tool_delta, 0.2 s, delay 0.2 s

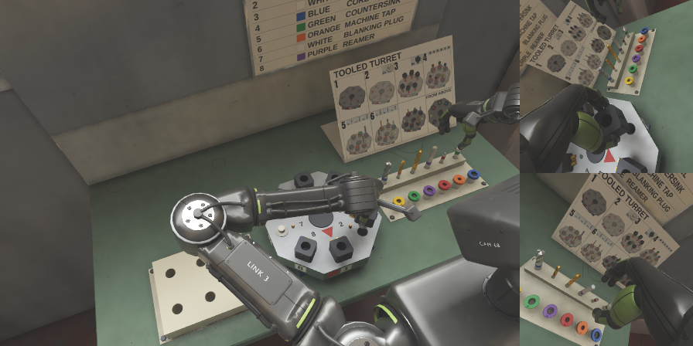R 444 729 670, 0 100 0, -35 0 94, 48, tips 15 15 124, 24 78 125, 6 78 125, -10 40 66, -22 39 59. L 187 761 474, 0 100 0, -44 0 -90, 40, tips 16 -18 124, 24 -74 126, 6 -74 125, -10 -43 56, -22 -41 51. Base. Camera 929, -7 78 63, 100 10 0

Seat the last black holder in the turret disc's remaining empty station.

R501500499500500500500t500500500i500500500m500500500r500500500l501500500 L503498519500500499485t502471492i498514496m500513496r500501500l500500500 B500500500
